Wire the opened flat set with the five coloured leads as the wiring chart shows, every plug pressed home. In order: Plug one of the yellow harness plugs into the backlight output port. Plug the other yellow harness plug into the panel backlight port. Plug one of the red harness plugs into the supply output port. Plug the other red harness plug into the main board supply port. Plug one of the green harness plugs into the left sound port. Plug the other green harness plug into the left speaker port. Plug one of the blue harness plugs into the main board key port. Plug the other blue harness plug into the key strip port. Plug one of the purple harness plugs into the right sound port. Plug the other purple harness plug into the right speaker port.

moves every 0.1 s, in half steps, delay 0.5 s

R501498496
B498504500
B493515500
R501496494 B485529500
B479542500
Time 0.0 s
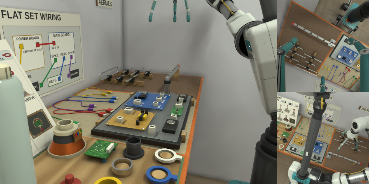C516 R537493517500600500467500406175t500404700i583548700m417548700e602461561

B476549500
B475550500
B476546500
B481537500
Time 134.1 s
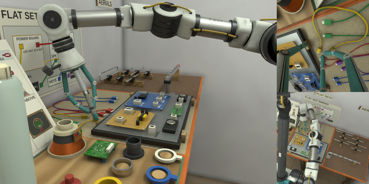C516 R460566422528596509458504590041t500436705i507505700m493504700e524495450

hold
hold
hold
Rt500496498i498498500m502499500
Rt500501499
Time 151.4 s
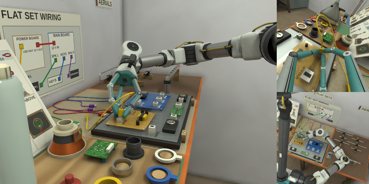C516 R484563406490552415402511518010t500480702i513498699m499501696e564532520

Rt500506498i500491498m493503500
Rt500506498i507491501m497502498
Rt500507499i509489502m499502498
Rt500507498i510487502m500502498
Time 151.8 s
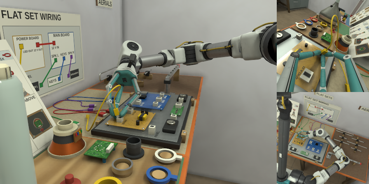C516 R484563406490552415402511518007t500489700i502511700m493504701e564531520

Ri506485500m499502500
Rt500503499i501494499m497501503
Ri496502499m498498503
Ri495505499m498496503
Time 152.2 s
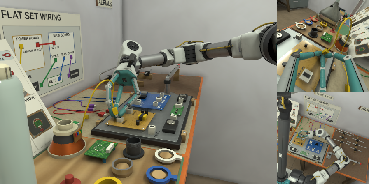C516 R484563406489552415402510519005t500490699i502510699m494503699e564531520

Ri495505499m497495503
Rm496494501
Rm496494499
Rm497494496
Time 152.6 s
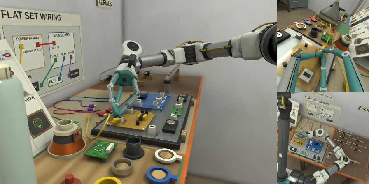C516 R484563406489552415402510519002t500495698i511497700m495505699e564531520

Rm495496497
Rm495497497
Rm496498498
Rm497498499
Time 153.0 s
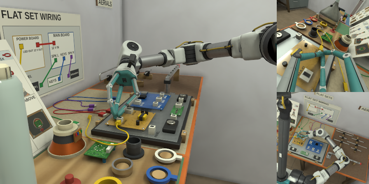C516 R484563406489552415402510519000t500495698i507503700m494503702e564531520

Rm497499502
Rm499499503
Rm501498503
Rm501498502
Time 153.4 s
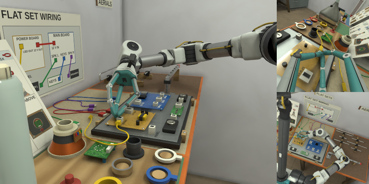C516 R484563406489552415402510518000t500495698i507503700m494503698e564531520

Rm501498501
Rm501498499
Rm501498496
Rm497500497
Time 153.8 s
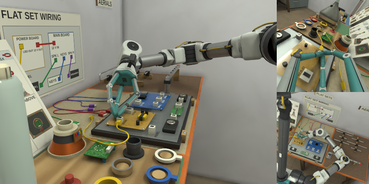C516 R484563406489552415402510519000t500495698i507503700m494503700e564531520

Rm496500497
hold
hold
Rm497498502
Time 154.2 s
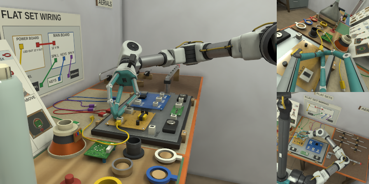C516 R484563406489552415402510519000t500495698i507503700m495503701e564531520

Rm498497503
Rm500495503
Rm500495502
hold
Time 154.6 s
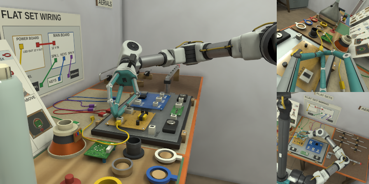C516 R484563406489552415402510519000t500496698i507504700m495504697e564531520

Rm500496499
Rm500497496
Rm496500497
Rm495500497
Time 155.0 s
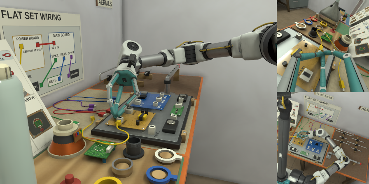C516 R484563406489552415402510519000t500495698i507504700m494503701e564531520

Rm496500498
Rm497500500
Rm497500502
Rm498498503
